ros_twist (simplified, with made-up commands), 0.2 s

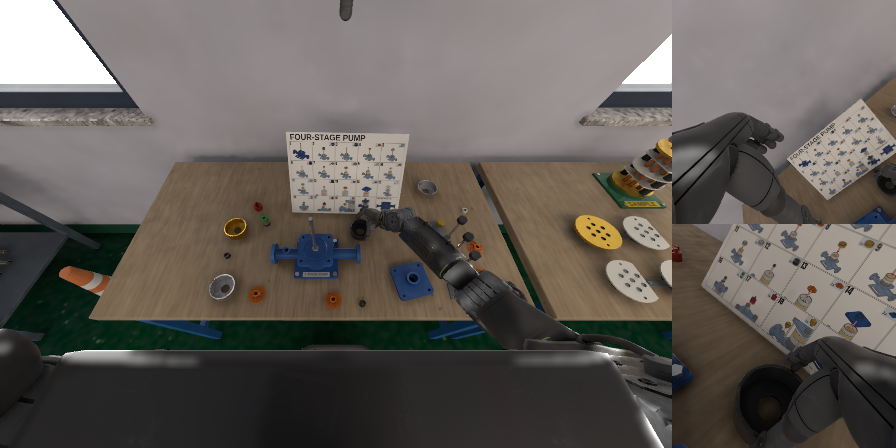R 560 -95 836, -9 34 -94, 97 26 0, 81, tips 12 -11 103, 20 89 104, 5 90 105, -8 34 55, -18 33 50. L 477 -10 1467, 0 0 -100, -100 0 0, 81, tips 13 10 103, 18 -89 104, 3 -90 105, -11 -90 102, -24 -88 86. Base. Head 0 57. Camera 124 -1 1539, 54 0 -84, 0 -100 0

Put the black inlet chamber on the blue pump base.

right_twist: {linear: {x: -0.004, y: 0.005, z: -0.013}, angular: {x: 0.00, y: 0.00, z: 0.00}}
right_gripper: {position: 0.081}
right_thumb: {thumb_x: 0.000, thumb_y: 0.000, thumb_z: 0.000}
right_index: {index_x: 0.000, index_y: 0.000, index_z: 0.000}
right_middle: {middle_x: 0.000, middle_y: 0.000, middle_z: 0.000}
right_ring: {ring_x: 0.000, ring_y: 0.000, ring_z: 0.000}
right_little: {little_x: 0.000, little_y: 0.000, little_z: 0.000}
left_twist: {linear: {x: 0.000, y: 0.000, z: 0.000}, angular: {x: 0.00, y: 0.00, z: 0.00}}
left_gripper: {position: 0.081}
left_thumb: {thumb_x: 0.000, thumb_y: 0.000, thumb_z: 0.000}
left_index: {index_x: 0.000, index_y: 0.000, index_z: 0.000}
left_middle: {middle_x: 0.000, middle_y: 0.000, middle_z: 0.000}
left_ring: {ring_x: 0.000, ring_y: 0.000, ring_z: 0.000}
left_little: {little_x: 0.000, little_y: 0.000, little_z: 0.000}
cmd_vel: {linear: {x: 0.000, y: 0.000}, angular: {z: 0.00}}
head: {pan: 0.00, tilt: 0.00}
